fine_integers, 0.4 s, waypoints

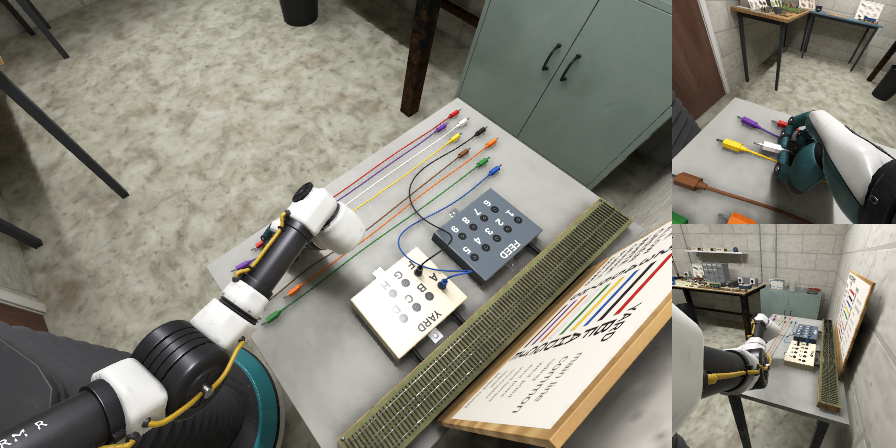R 482 -189 -6, -42 20 -89, 43 90 0, 0, tips 19 38 104, 22 53 106, 7 43 70, -10 40 63, -21 40 56. Base. Camera 292 -471 694, 40 25 -88, 45 -89 -5
48217,-18881,-565,-5814,-26051,-1468,0,1886,3782,10444,2245,5284,10596,669,4339,7001,-966,4028,6252,-2089,3963,5637,0,0,0

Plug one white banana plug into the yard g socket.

48127,-18922,1643,-5830,-25983,-1444,0,1863,4610,10138,2022,4671,10349,670,4341,6594,-961,4029,5856,-2079,3999,5355,-1,-3,0
